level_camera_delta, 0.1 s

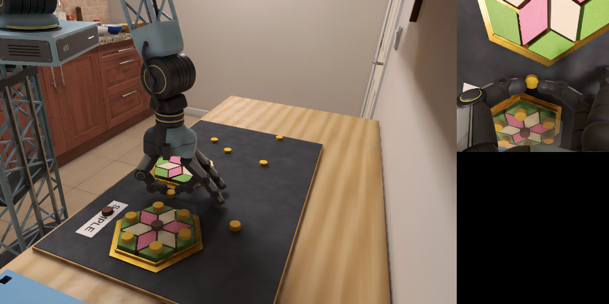R -109 447 649, 0 100 0, 100 0 2, 15, tips 0 -22 158, 30 117 164, 0 17 160, -30 113 166. Camera 478, 2 46 89, 100 -5 0

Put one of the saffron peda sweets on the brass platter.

R503481508500500500485t500501499i500497502m500498499r500498501
